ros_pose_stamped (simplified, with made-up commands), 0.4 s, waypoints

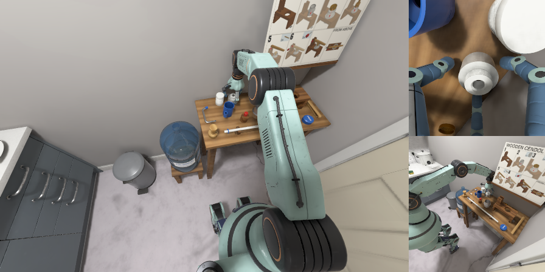R 654 -115 35, 1 -3 -100, 100 -7 1, 76, tips 0 -46 147, 40 23 147, -40 23 147. Base. Camera 40 196 685, 50 -10 -86, -20 -98 0
pose: {position: {x: 0.6536, y: -0.1150, z: 0.0353}, orientation: {x: 0.730, y: 0.683, z: -0.006, w: 0.016}}
gripper: {position: 0.0757}
thumb: {thumb_x: 0.0000, thumb_y: -0.0456, thumb_z: 0.1467}
index: {index_x: 0.0399, index_y: 0.0228, index_z: 0.1469}
middle: {middle_x: -0.0397, middle_y: 0.0232, middle_z: 0.1465}
base: {forward: 0.0000, left: 0.0000, turn_left: 0.000}

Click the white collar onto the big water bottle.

pose: {position: {x: 0.6536, y: -0.1150, z: 0.0280}, orientation: {x: 0.730, y: 0.683, z: -0.006, w: 0.016}}
gripper: {position: 0.0766}
index: {index_x: 0.0403, index_y: 0.0229, index_z: 0.1470}
middle: {middle_x: -0.0404, middle_y: 0.0229, middle_z: 0.1470}
base: {forward: -0.0005, left: 0.0004, turn_left: 0.000}
